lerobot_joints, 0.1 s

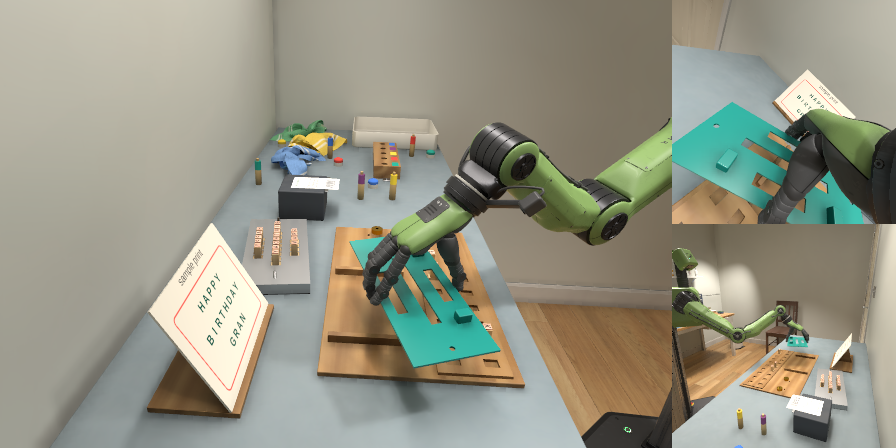R joints 50 16 74 -87 13, 693 -324 113, 1 -4 -100, 92 -38 3, 96, tips 15 -19 119, 21 108 123, 4 109 124, -13 109 120. Torso joints 616. Base. Camera 1139 51 482, -56 -71 -42, -79 61 3
{"j1.pos": 49.8, "j2.pos": 15.7, "j3.pos": 73.7, "j4.pos": -87.3, "j5.pos": 13.2, "grip.pos": 100, "thumb_x.pos": 14.7, "thumb_y.pos": -19.0, "thumb_z.pos": 119.4, "index_x.pos": 21.0, "index_y.pos": 108.4, "index_z.pos": 123.1, "middle_x.pos": 4.1, "middle_y.pos": 108.7, "middle_z.pos": 124.2, "ring_x.pos": -12.8, "ring_y.pos": 108.7, "ring_z.pos": 120.5, "t1.pos": 616.2, "forward.pos": 0.0, "left.pos": 0.0, "turn_left.pos": 0.0}

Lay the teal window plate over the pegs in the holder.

{"j1.pos": 50.1, "j2.pos": 12.0, "j3.pos": 74.2, "j4.pos": -86.8, "j5.pos": 10.3, "grip.pos": 100, "thumb_x.pos": 13.5, "thumb_y.pos": -15.2, "thumb_z.pos": 120.4, "index_x.pos": 21.0, "index_y.pos": 106.0, "index_z.pos": 124.1, "middle_x.pos": 4.2, "middle_y.pos": 107.0, "middle_z.pos": 124.5, "ring_x.pos": -12.8, "ring_y.pos": 107.3, "ring_z.pos": 120.9, "t1.pos": 616.2, "forward.pos": 0.0, "left.pos": 0.0, "turn_left.pos": 0.0}
